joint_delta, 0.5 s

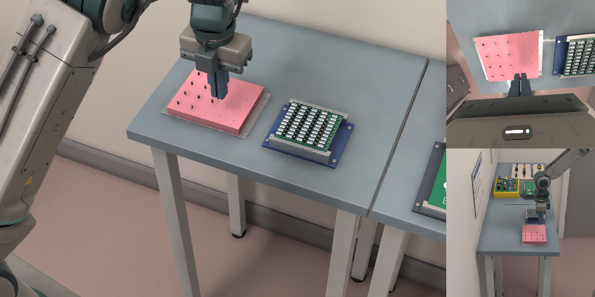R joints 18 39 27 97 -22 49 10, 594 12 872, 0 0 -100, 15 -99 0, 3. Torso joints 474. Camera -48 -481 1651, 52 40 -76, 56 -83 -5

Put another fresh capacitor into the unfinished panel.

R582584484325502586348497
